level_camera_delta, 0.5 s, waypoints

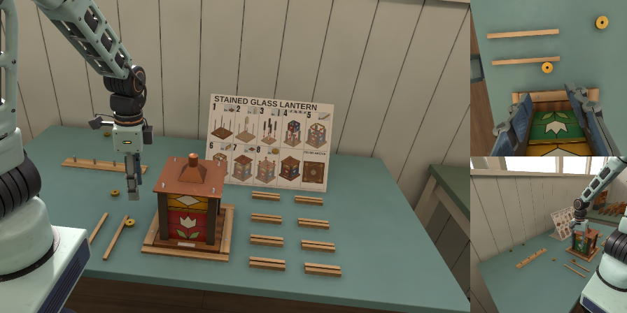R -218 514 684, 0 100 0, -13 0 99, 54. Base. Camera 657, 4 51 86, 100 -8 0

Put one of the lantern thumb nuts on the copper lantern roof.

R476587500500524500500 B500500500
